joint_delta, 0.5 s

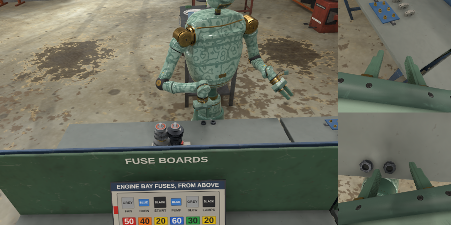R joints 4 34 -27 122 73 -127 -91, 316 -241 69, 7 -3 -100, -9 -100 2, 59. L joints -8 25 -14 121 1 -80 -101, 430 333 127, 74 36 -57, 45 -89 2, 45. Torso joints 455. Base. Camera 1369 -845 1018, -75 27 -60, 38 92 -5

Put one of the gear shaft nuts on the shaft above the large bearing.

R504485483477529501472500 L500500501501501499500500 B500500500
